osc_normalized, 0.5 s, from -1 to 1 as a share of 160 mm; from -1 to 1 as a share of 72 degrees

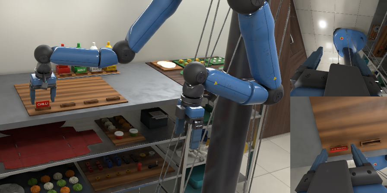R 615 -340 57, 3 -25 -97, -99 -10 0, 73. L 222 216 114, 0 0 -100, 0 -100 0, 94. Base. Camera 779 1113 673, -37 -85 -38, -92 38 7

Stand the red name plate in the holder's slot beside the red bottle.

[-0.001, -0.001, -0.095, 0.000, 0.000, 0.000, -0.09, 0.000, 0.000, 0.000, 0.000, 0.000, 0.000, -1.00, 0.000, 0.000, 0.000]
